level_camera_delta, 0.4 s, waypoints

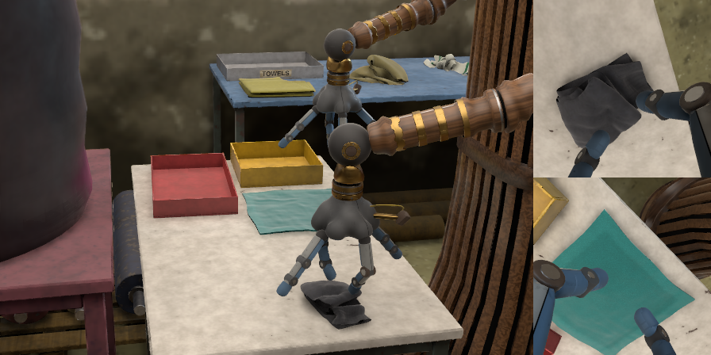R 196 646 1965, 0 100 0, 17 0 -98, 49, tips 0 -35 179, 146 0 157, 0 34 178, -146 0 157. L 162 720 1348, 0 100 0, 56 0 -83, 49, tips 0 35 179, 146 0 157, 0 -34 179, -146 0 157. Base. Camera 808, 0 35 94, 100 -1 0

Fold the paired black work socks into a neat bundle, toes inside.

R501500500500499500501t500500500i501500500m500500500r500500500 L496505507500500500500t500500500i499500501m500500500r500500500 B500500500
